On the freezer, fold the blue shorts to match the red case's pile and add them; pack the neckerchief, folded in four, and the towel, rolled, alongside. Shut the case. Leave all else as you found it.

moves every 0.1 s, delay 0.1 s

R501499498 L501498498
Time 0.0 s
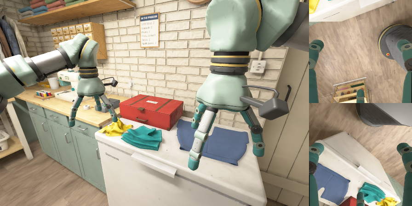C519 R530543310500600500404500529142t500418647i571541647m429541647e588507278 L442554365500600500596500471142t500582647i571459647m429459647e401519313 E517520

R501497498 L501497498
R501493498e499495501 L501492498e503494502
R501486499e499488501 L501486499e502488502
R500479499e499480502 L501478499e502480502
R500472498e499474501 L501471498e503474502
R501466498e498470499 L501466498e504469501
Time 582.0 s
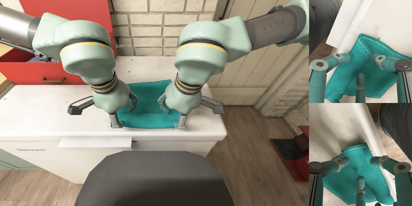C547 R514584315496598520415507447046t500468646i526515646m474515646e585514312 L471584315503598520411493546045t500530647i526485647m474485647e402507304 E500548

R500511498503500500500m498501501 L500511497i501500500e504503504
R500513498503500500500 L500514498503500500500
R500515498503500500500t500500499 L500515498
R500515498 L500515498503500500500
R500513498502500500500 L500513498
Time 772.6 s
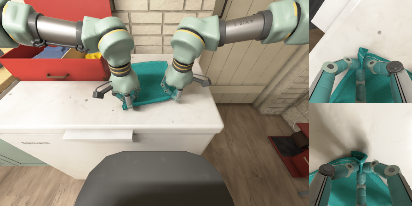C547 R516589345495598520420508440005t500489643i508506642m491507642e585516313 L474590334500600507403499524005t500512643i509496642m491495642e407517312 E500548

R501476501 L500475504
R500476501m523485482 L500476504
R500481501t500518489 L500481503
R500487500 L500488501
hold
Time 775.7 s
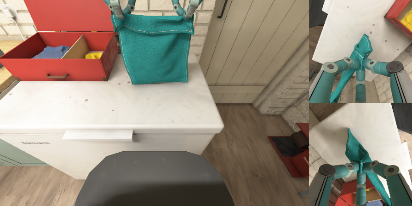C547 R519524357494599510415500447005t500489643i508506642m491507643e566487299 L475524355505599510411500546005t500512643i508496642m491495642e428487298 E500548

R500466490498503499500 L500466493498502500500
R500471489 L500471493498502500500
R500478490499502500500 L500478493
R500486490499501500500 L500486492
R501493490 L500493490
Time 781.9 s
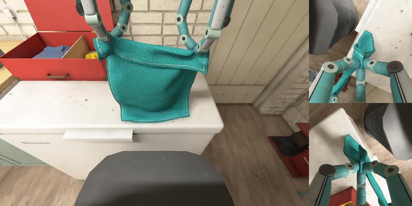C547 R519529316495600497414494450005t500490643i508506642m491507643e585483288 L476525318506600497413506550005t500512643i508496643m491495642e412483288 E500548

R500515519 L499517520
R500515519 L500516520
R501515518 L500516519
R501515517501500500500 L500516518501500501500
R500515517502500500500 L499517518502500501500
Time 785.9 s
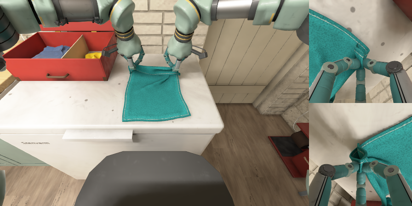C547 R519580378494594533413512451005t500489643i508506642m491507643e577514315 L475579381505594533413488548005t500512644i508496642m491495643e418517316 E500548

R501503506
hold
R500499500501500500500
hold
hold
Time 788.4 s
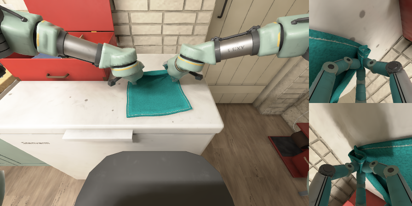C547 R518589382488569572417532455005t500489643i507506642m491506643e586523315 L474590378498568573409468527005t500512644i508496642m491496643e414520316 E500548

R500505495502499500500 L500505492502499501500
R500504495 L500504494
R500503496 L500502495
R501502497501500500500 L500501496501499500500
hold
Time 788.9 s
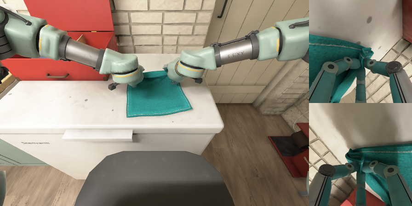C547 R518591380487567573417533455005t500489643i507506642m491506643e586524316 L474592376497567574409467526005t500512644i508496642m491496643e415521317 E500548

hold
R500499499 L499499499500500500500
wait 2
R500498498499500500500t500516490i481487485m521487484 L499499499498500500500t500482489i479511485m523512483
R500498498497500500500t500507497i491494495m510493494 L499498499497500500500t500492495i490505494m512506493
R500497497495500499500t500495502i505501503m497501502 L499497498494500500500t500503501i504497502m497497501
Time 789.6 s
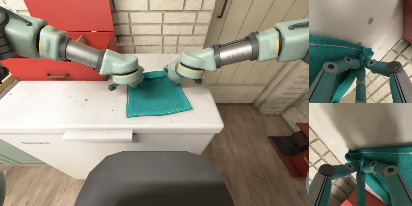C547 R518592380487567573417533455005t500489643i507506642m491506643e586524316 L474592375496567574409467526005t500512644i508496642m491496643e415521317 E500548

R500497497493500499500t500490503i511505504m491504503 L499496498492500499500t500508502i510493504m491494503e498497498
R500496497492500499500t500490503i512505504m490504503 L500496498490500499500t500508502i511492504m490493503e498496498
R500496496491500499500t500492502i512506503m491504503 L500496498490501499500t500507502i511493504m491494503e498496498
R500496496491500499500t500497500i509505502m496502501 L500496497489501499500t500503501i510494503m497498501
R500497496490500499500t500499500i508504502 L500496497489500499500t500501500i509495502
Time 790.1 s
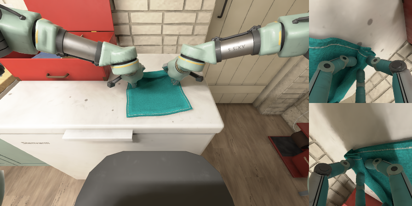C547 R518591379488574567417530452025t500478647i517510646m482510646e586522315 L474591375497575566409471529024t500521646i516491646m482490646e414520316 E500548

R500497496491499499500 L500496497489500499500
R500496496491499499500i506503501 L500496497490500499500t500501500i506497501m499500500
R500497496493499499500i504502501 L500497498491501499500m499500500
R500497496494500499500t500499500m499501500 L501497498493501499500
R500498496493500499500 L500498497492500499500i501499501
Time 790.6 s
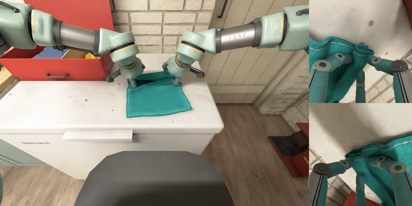C547 R518590378489582556418524448032t500477647i523513647m480511646e585520315 L474591373499584554409477533032t500522647i523487647m480489647e414519315 E500548

R500499495492500499500i501501500e493496501 L501499495491500499500t500501500m500499500
R500499495491500499500i500500499 L500499495490500499500i499500500
R500499494491500499500 L501499494491500499500i499501500m499499500
R500498494491500499500i499500500 L500499494492500499500i499501499
R500498493492500500500t500499500i498499500m499501500 L501498494493500499500i498502499
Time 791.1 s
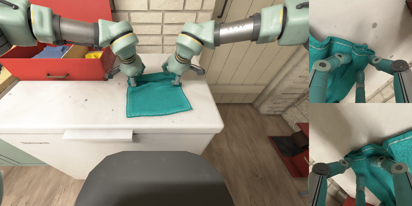C547 R518591376490588547418520446034t500476647i524513647m480512646e583518315 L474591372500590543408483536033t500523647i523486648m480488647e414519315 E500548

R500498493493499500500 L500498494493500499500
R500498494494500499500 L500498493494500499500
R500498494494500499500 L500498493494500499500
R500497494494500499500i499500500 L500498494494501499500i499500500
R500497494493500499500 L500497494493501499500
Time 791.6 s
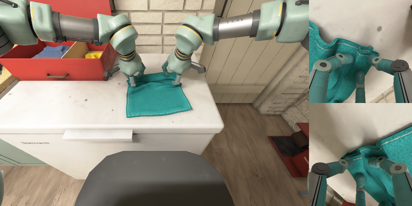C547 R518590373491592537419515444034t500475647i522512647m479512647e581517315 L474591369501594534408487538032t500523647i522488647m479488647e414519315 E500548

R500497494493500499500 L500497495492500499500
R500496494493500499500 L500495494493500500500
R500494494494500500500 L500493493495500500500
R500492493494500500500 L500489490496500500500
R500490491493499499500 L500487486496500499500t500501500i501500500m499500500
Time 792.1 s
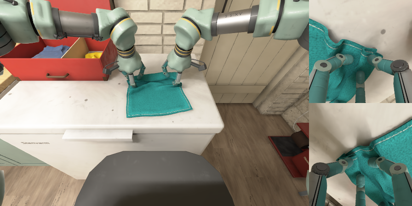C547 R518590371492596528419510443033t500475647i521512647m479512647e580517315 L475590367502597525408492539032t500523647i521488647m479488647e415519315 E500548

R500489488493499499500 L500487483495500500500
R500488486493500499500t500499500i501500500 L500488481495500500500t500502500
R502489483493500499500 L501489480495500500500
R503490481494500499500t500499500m499501500 L502489479495500500500t500502500i501499500m499499500
R505491479494500498500 L503490477495500500500t500501500
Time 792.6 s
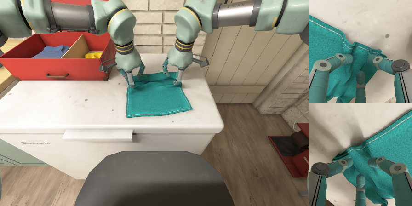C547 R518586366493598519419505441034t500475647i522512647m479512647e579514315 L475585361503598519408495540034t500525647i522488647m479488647e414516314 E500548

R506491477495500498500t500499500i501501500m498501500 L503492477495500500500t500501500i501499500m498499500
R507492476495500499500 L503493477495500500500
R507493476495500499500t500499500i501501500 L503495478496500500500
R507495478496500499500 L503496480497500500500
R505496482497500499500 L503498484497500501500
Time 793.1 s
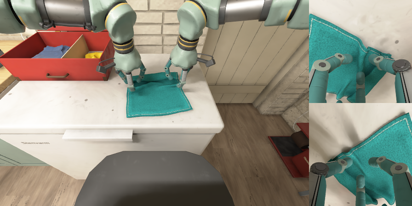C547 R521583358495599512419502441037t500474647i523513647m477514647e582511312 L476582352503599512408498540037t500527647i523487647m477487647e413513312 E500548

R503497488 L501498490
R502498494499500500500 L501499494
hold
hold
hold
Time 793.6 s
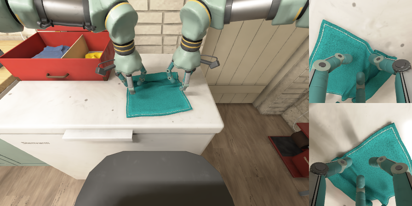C547 R522582353495600509419501441038t500473647i523513647m477514647e584510311 L477582348502600509408498540037t500527647i523487647m477487647e413513312 E500548

R501499495499499500500 L501499494e501498500
R502499490499498499500 L502499489499501500500e501498500
R503500483498497499500 L504500483498502500500e499498499
R504502479498496499500m501499500 L505502478497502500500m501500500
R505505476497496499500 L505505476497502500500
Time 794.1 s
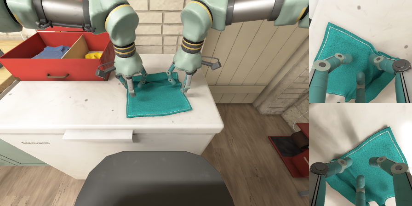C547 R523583350496600507421501439038t500473647i523513647m477514647e585510310 L477583344502600508409499541037t500527647i523487647m477487647e413512312 E500548

R505507476496495499500t500501500i499499500 L505507475496502500500t500499500
R504509477496495499500 L504509476496502500500
R503511479496495499500 L504511478496502500500
R502512482497495499500 L502512481497502500500
R501514484497496499500 L501514484497502500500
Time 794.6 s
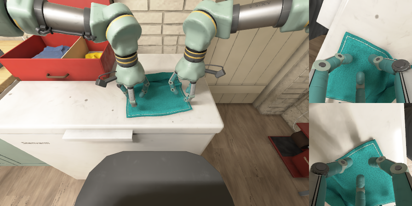C547 R525586341497600502425499434035t500474647i522513647m478513647e588511309 L479586335502600503410501544036t500526647i523487647m477487647e412513312 E500548

R500516487498497500500 L501515486
R500517489 L500517489
R500516492 L500517491
R500514494 L500514494
L500508496
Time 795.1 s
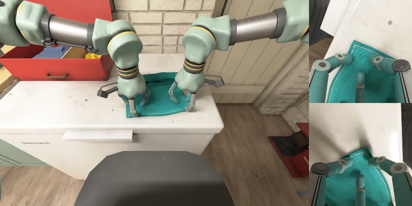C547 R525593336497600500427498431035t500474647i522513647m478513647e589514310 L480593330502600500411502545036t500526647i523487647m477487647e412517314 E500548

R500504498
Ri501501500
hold
Lt500501500m500501500
R500502498m500501500
Rt500503499i497499499m504498499 Lt500497499i497502499m504503499
Rt500509497i489494496m512494495 L499502499t500491497i489506495m512507495
Rt500515494i482490492m519489491 Lt500485494i482510491m519511491
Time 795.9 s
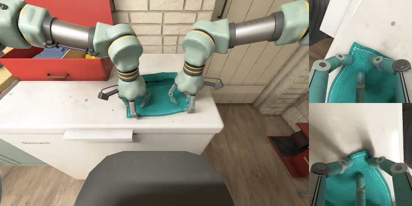C547 R525594336497600500427498431032t500476646i521512646m479512646e589515311 L480594330502600501411501545033t500524646i521488646m479488646e412518315 E500548

Rt500514494i483490491m518489490 Lt500485494i482511491m519511490
Rt500507498i491495496m509494496 L500500499t500492497i490506496m510505495
Rt500500502i500500502m500500502 Lt500512506i513493507m487492507
Rt500497503i502502503m498502503 Lt500512506i512492507m487492507
Rt500494503i506504504m494504504 Lt500511505i511493506m489493506
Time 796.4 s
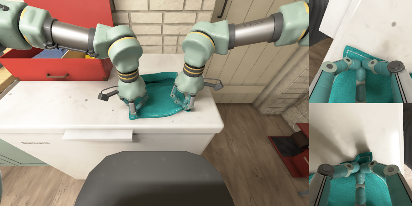C547 R525595336497600500427498431002t500489642i507503641m493504641e589515311 L480595330502600500411502545010t500515643i511494643m489494643e412519315 E500548

Rt500493504i508505505m492505505 Lt500503502i501499501m499499501
Rt500493504i509505505m491505505 L499501499t500498500i494503498m506503498
R500500499t500493503 Lt500494498i489506496m511506496
Rt500493503i506504503m494503503 Lt500494497i489506495m511506495
Rt500497502i503502502m499501501 Lt500493497i491505495m510506495
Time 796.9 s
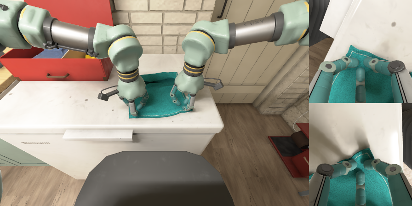C547 R525594336497600500427498431017t500483645i514508645m485508646e590515311 L480595330502600501411502545008t500514644i509495643m490494643e412518315 E500548

Rt500498501i502501501 Lt500494498i493504496m508504496
Rt500503499i497498499m504497498 Lt500497499i496502498m505502498
Rt500506498i492495497m508495496 Lt500499501i497501500m503501500
Rt500508497i490494495m510494495 Li496501499m503501499
Rt500512494i485491491m515491491 Lt500497499i494502497m506502497
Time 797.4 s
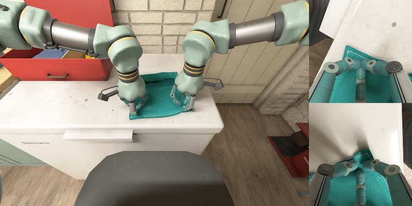C547 R525595336497600500427498431009t500486645i510506644m490506644e590515311 L480595330502600500411502545000t500510643i507497642m494497642e412519315 E500548

Rt500514493i484490489m517490489 L500499498t500494498i491504496m509504496
Rt500512494i485492490m516492490 L500500498t500492496i488506493m512506493
R500499498t500513493i482491487m518491487 Lt500490494i485508490m515508490
Rt500516490i479489484m521489484 Lt500486492i480510485m519510485
Li481509486m519510486
Rt500515491i480490485m520490485 Lt500487493i482509487m518509487
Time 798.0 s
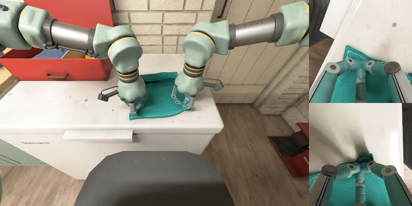C547 R525595335497600500427498431000t500493642i505502642m495502642e590515311 L480595329502600500411502545000t500508642i505498642m495498642e412519315 E500548

Rt500517490i478489483m522489483 Lt500484490i478511483m522511483
Rt500517489i478488482m522488482 Lt500483489i477512481m523512481
Rm523488482
Rt500517489i477488482
hold
Rm523488481
Ri477488481
hold
R499498499 L500498499
R499495500 L500495500
R499491501e496494499 L500491501
R500488502t500518488 L500487502
R500484503 L500484503
R500481504 L500481504t500505504i504497505m497497505
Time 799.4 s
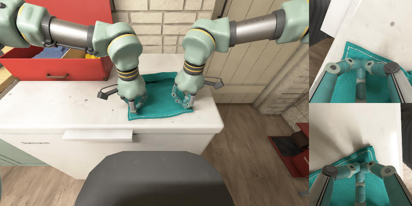C547 R525593336497600500427498431000t500493643i505502642m495502642e589514310 L480593330502600500411502545000t500507643i505498642m495498642e412517314 E500548

R500482504t500497503i502502504m498502504 L500483504t500503504i502498505m498498505
L500488502t500502503m499499503
Rt500499503 Lt500497501i497501501m503501501
Rt500502501i498499501m502499501 Lt500495500i496502500m504502500
Rt500504500i496498500m504498500 Lt500495500
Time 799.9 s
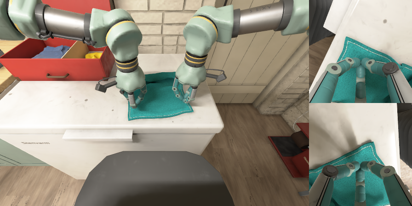C547 R525588337497600499427498431002t500490646i507504646m492504646e589511309 L480588331502600500411502545002t500510647i508496647m493496647e412515313 E500548

Rt500505500i496498500m504498500 Lt500496498i494503497m506503497
Rt500503499i497499498m503499498 Lt500495498i492504496m507504496
Rt500499499i501501498m499501498 Lt500500498i497501497m503501497
R499499499t500489499i510505499m491506499 L501499499500499500500t500510500i508495499m492495499
R499500500t500486499i516509500m484509500 L501500499t500514499i516490499m483490499
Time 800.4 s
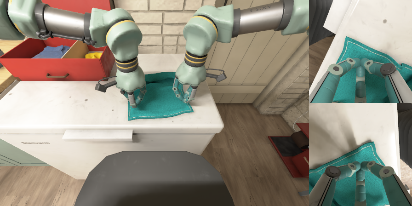C547 R525588337497600500427498431001t500491647i507504646m492504646e589511309 L480588331502600500411502545000t500509647i507496647m493496647e412514313 E500548

R498501501t500482500i516509500m484509500 L502501499500498500500t500518500i517490500m482490500
R498502501i511507500m489506500 L502502499500497500500t500513500
R498502501 L503502499500497500500
R499502501 L502503499500497499500
R499503501 L502503499500497499500
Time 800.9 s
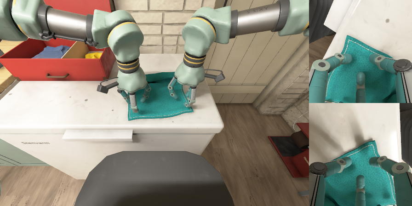C547 R525589338497600499427498431040t500472647i524514646m476514646e588511310 L481589331502600500409502542040t500528647i524486647m476486647e413515313 E500548

R499503500 L501504499
R499504499 L501504499500498500500
R499504499 L500505499500498500500
R500505499 L500505499
R500506499 L500506499
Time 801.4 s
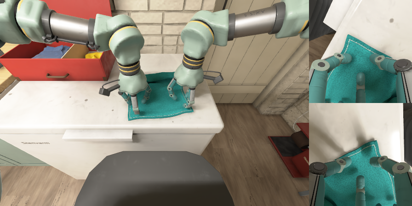C547 R524591339497600500427498431041t500472647i524514646m476514646e588512310 L481591331503600500408502539041t500529647i524486647m475486647e413517314 E500548

R500507499 L500506499
R500507499 L500507499
R500507499 L500507499
R500506499 L500506499
R500505499 L500505499
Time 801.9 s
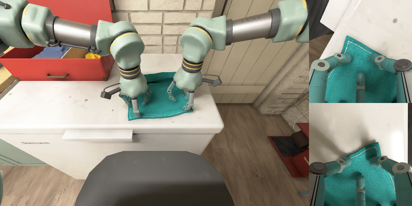C547 R524594339497600500427498431040t500472646i524514646m476514646e588514311 L481594331503600500408503538041t500529647i524486647m475486647e413519315 E500548

hold
hold
Rt500502500i499499500m501500500 Lt500498500i499500500m502500500
Rt500505499i494496498m506497498 Lt500496499i494503498m506503498
Rt500512496i486491494m515492494 Lt500491497i488507495m512507495
Rt500517493i479488490m521488489 Lt500488496i484510493m516509493
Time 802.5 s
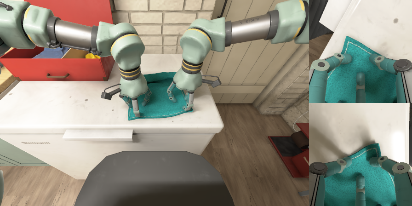C547 R524594339497600500427498431038t500473646i523514646m477513646e588515312 L481594332503600500408502538038t500527646i523487646m476487646e413519316 E500548

Rt500512496i485492494m515491493 Lt500491497i489506495m511506495
Rt500504500i496498500m505497499 Lt500497500i497502500m504502500
R500499498t500498502i502502503m499501502 Lt500501502i502499503m498498503
Rt500498502m499501502 Lt500502502m497498503
Rt500495502i505503503m496503503 Lt500504502i505497503m495497503
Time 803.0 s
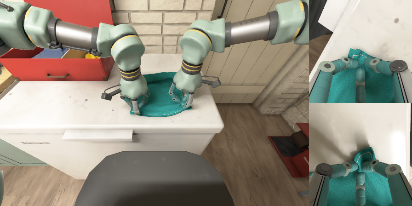C547 R524595339497600500427498431009t500486643i510505641m489506642e588515312 L481595331503600500408502538012t500517643i511493642m489494642e413519315 E500548

Rt500492503i508505504m492505504 Lt500506502i508496503m492496503
Rt500491503i510506504m491506504 Lt500507503i509495503m491495503
Rt500491503i509506503m491505503 Lt500507503i509495503m492495503
Rt500492503i508505503m492505503 Lt500507503i508496503m493496503
Rt500498501i501501501m499500501 Lt500502501i502499501m499500501
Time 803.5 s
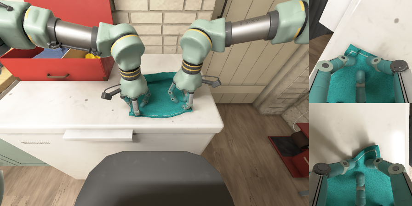C547 R524595339497600500427498431026t500479645i518510645m482510645e588515312 L481595332503600500408502538025t500521645i517490645m482489645e413519316 E500548

Rt500505499i493496498m507496498 Lt500497500i496503499m504503499
Rt500511496i486492494m515491493 Lt500494498i491506497m509506496
Rt500513495i484490492m517490491 Lt500494498i492505497
Rt500512494i485491491m516491491 Lt500493497i490506495m510506495
Rt500507497i491495496m510495495 Lt500494498m507504497
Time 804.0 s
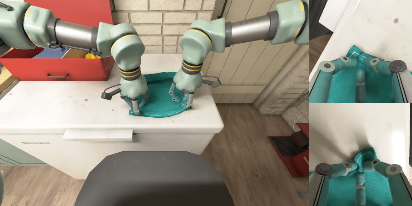C547 R524595339497600500427498431009t500486643i510506642m489505642e588515312 L481595332503600500408502538014t500517644i512493644m488493643e413519315 E500548

Rt500510496i488494494m514494493 Lt500492496i490506494m510505495
Lt500491496i490506494m510506495
Rt500516492i482490488m521490487 L500500499t500486493i485510490m514509490
Rt500517491i481490487m522489485 Lt500485493i485510490m514509490
Rt500518489i479488484m524488483 Lt500482490i482512486m518511486
Rt500519489i478488484m524487482 Li480513484m519512485
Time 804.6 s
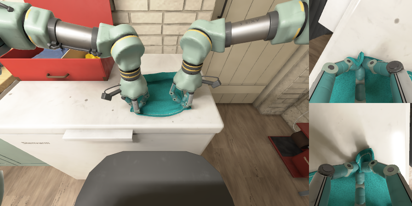C547 R524595339497600500427498431005t500488643i508504641m490504642e588515312 L481595331503600500408502538000t500511643i505495641m495496641e413519315 E500548

Lt500482490
Lt500481489
Ri478488483m525487482 Lm520512484
Li479514483
hold
Rt500519488
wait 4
L500500499
R500498500 L500498499
R500496500 L500495500t500481488
R500492501 L500491501
R500488501 L500488501
R500484502 L500484501
R499484501 L500484501
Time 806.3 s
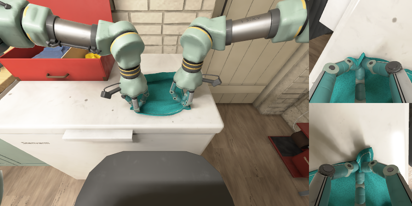C547 R524593339497600499427497431005t500488644i508504642m491504643e588514311 L481593332503600500408503538000t500511643i505496642m495496641e413518315 E500548

R499488501
L500494500
hold
hold
hold
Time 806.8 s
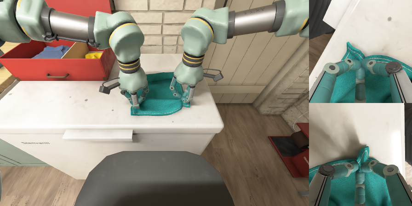C547 R524589340497600500427498431005t500488644i508504642m491504643e587512310 L481589332503600500408503538000t500511643i505496642m495496641e413516314 E500548

hold
R500496500 L499496500
R500492502500501500500 L499492502
R499487504500502500500 L499487505500499499500
R498484506500503501500 L499484506
R497481508500503501500 L498481508501498499500
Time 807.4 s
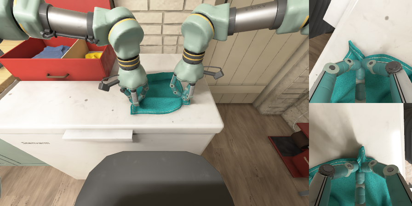C547 R524587341497600499426497432005t500488644i508504642m491504643e587511310 L481587334503600500408503538000t500511643i505496642m495496641e413515313 E500548

R497480510500504501500 L498480510501498499500
R497480511500504501500i477488483m525487481 L498480511501498499500
R498480512500504501500 L498480512
R499481513 L498481513501499499500
R499481514501502501500 L499481514
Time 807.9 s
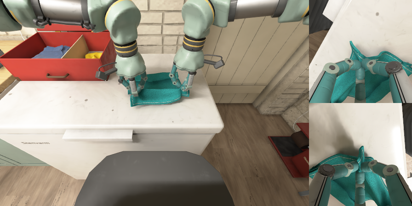C547 R523579346495600499423496436005t500488644i508503642m491504643e585509309 L480579338505600501407504536000t500511643i505496642m495496641e413512312 E500548

R498482514 L499482514
R498482516 L499482515501501500500
R498483517502500500500 L498484516502501500500
R499484518502501500500 L498484518
R498486518502501500500 L498486519502501500500
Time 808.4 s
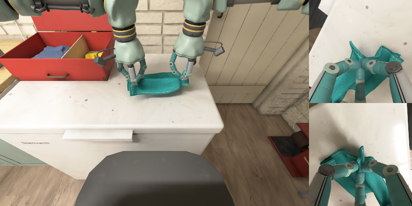C547 R522572352495600501422496437005t500488644i508503642m491504643e582506309 L480572345505600502407504536000t500511643i505496642m495496641e414509311 E500548

R498487518502501500500 L498487519
R498489518 L498489519502500501500
R498490519502500500500 L498490519503500501500
R498492520503500500500 L498491520
R498492521503500501500 L497492520503500500500
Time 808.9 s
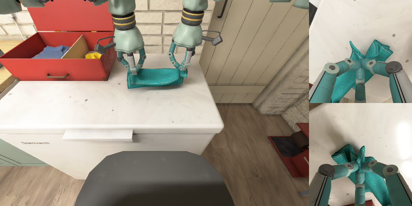C547 R521568361494600503422498438005t500488644i508503642m491504643e577505310 L479568353504600505407502537000t500511643i505496642m495496641e417507311 E500548

R497493521503500501500 L497493521503500500500
R497493521503500501500 L497494521503500500500
R497494521504500500500 L497494522503500500500
R498495521504500500500 L497495521504500501500
R498496521504500500500 L498496521504500501500
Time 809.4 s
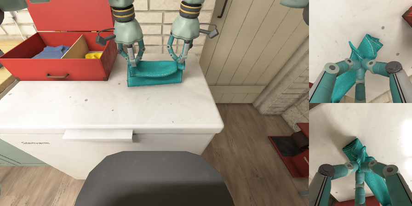C547 R520566370494600507422499438005t500488644i508503642m491504643e572506312 L478566363504600509407501537000t500511643i505496642m495496641e421507312 E500548

R498498520504501500500 L498498520505500501500
R498501520505500501500 L498501520505500500500
R498505520506500501500 L497504520506500500500
R498508520506500501500 L497507520506499501500
R497510519507500501500 L498510520506499501500
